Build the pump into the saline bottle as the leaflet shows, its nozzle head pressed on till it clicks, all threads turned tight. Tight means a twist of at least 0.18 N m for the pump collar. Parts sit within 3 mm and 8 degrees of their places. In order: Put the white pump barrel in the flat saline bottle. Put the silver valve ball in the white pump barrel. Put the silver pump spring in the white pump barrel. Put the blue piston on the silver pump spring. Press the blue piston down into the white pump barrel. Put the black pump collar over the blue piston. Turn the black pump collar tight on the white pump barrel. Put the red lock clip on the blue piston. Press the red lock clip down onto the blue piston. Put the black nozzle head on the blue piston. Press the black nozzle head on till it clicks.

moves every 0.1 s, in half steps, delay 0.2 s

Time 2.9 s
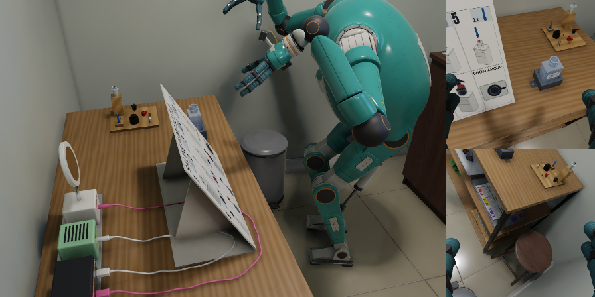C534 R515625678453564439412459524126t500425646i512574647m488574647e566652742 L512624527421561507511503599126t500575645i512426647m488426647e593644486

hold
B502501504
B507505513
B513510526
B519515539
B525519551
B530523560
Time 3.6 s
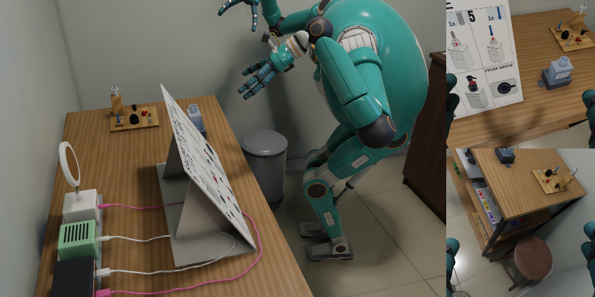C534 R510625672456564437411459521126t500425646i512574647m488574647e558652737 L513624521421561503507504600126t500575645i512426647m488426647e595644483

B533526567
B535528572
B536529574
B536529574
B535528572
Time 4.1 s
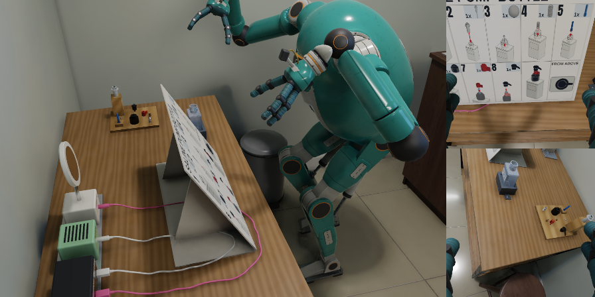C534 R481625627474564428409459497126t500425646i512574647m488574647e515652707 L523624482422561483481503598126t500575645i512426647m488426647e611644469

B532526567
B529524560
B525520552
B520515541
B514510528
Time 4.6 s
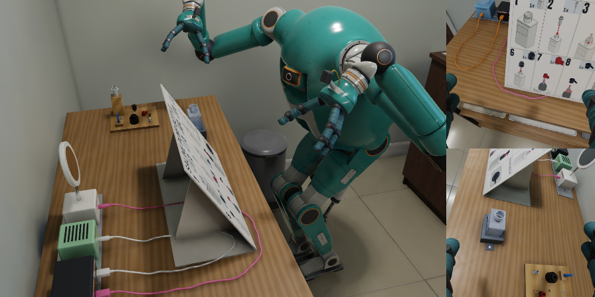C534 R465625577493564424413459473126t500425646i512574647m488574647e477652662 L543624448429561464457503590126t500575645i512426647m488426647e632644457

B508506516
hold
hold
hold
hold
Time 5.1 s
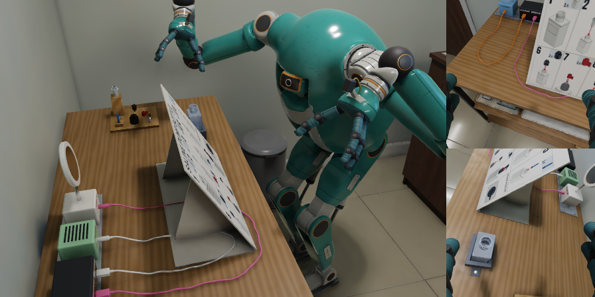C534 R463625562499564423415459467126t500425646i512574647m488574647e467652644 L551624439432561459450503586126t500575645i512426647m488426647e640644454

hold
hold
hold
E499500
E484506
E456515
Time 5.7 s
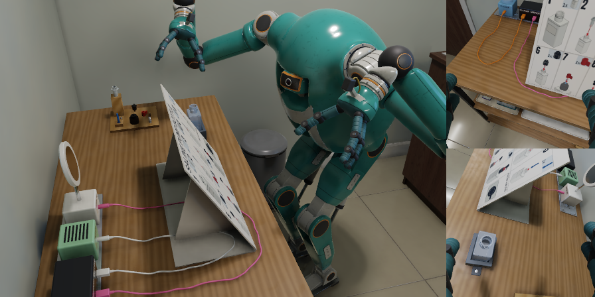C534 R463625563498564423415459467126t500425646i512574647m488574647e467652644 L551624439432561458450503587126t500575645i512426647m488426647e640644454

E422527
E396536
E385540
E393537
E419527
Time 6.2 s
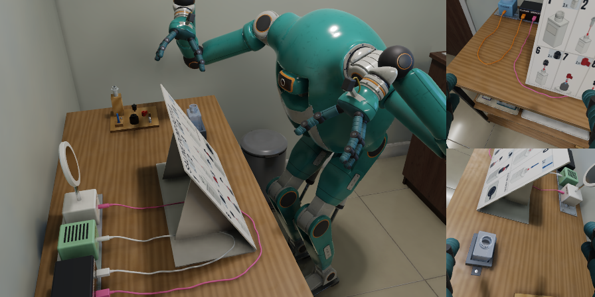C534 R463625562498564423415459467126t500425646i512574647m488574647e467652644 L551624439432561458450503587126t500575645i512426647m488426647e640644454

hold
hold
hold
hold
hold
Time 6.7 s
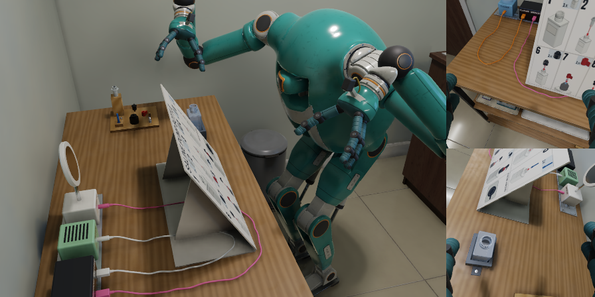C534 R463625562498564423415459467126t500425646i512574647m488574647e467652644 L551624439432561458450503586126t500575645i512426647m488426647e640644454

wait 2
R492502504502504498500t500506500i500494500m500494500e499494512
R482502509504508496500t500512500i500488500m500488500e501486524
R469504514504514494500e502478536
R459508518506518494500t500510499i500490499m500490499e502480532
R449512523508522492500t500507500i500489500m500489500
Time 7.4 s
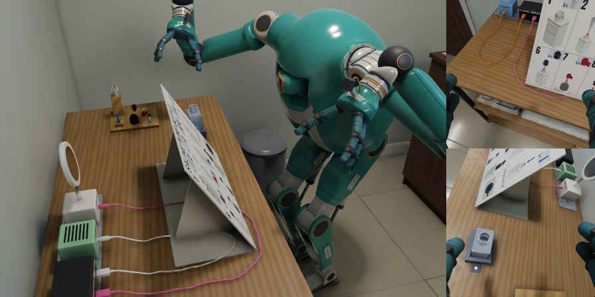C534 R461625564497566425413461470115t500433646i512565647m488565647e467650647 L551624439432561458450503586126t500575645i512426647m488426647e640644454

R441510525509526490500t500506500i500489500m500489500
R437514527509528490500t500505500i500488500m500488500
R434516529508528492500t500506500i500489500m500489500e505478528
R434516531508530492500t500507500i500489500m500489500e506468538
R434516531506530492500t500508500i500488500m500488500e505474528
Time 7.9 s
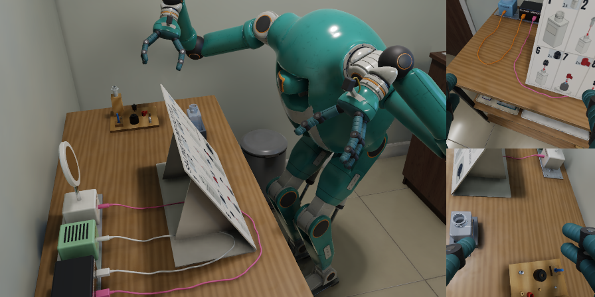C534 R445629571486572432405470488089t500444646i512550647m488550647e467646653 L551624439432561458450503587126t500575645i512426647m488426647e640644454

R432520529506530492500t500509500i500490500m500490500
R435520527506530492500t500509500i500495500m500495500
R437520527506532494500t500509500i500497500m500497500
R439522527504532496500t500509500
R441524527504532496500t500502499i500495499m500495499
